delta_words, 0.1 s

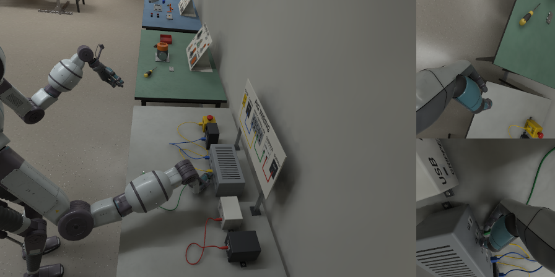R 145 1044 904, 62 29 73, -27 95 -15, 10, tips 21 37 153, 23 80 155, 9 54 93. L -417 918 1492, 89 37 -26, 23 -86 -45, 10, tips 22 -36 153, 23 -80 155, 9 -54 93. Base. Camera 1885, 9 65 75, 99 -14 0

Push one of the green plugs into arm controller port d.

R left 8 up 6 near 10 tipnear 4 tipleft 3 close 7t500504500i501495500m500500500 L right 0 open 1t500500500i500500500m500500500 B500500500
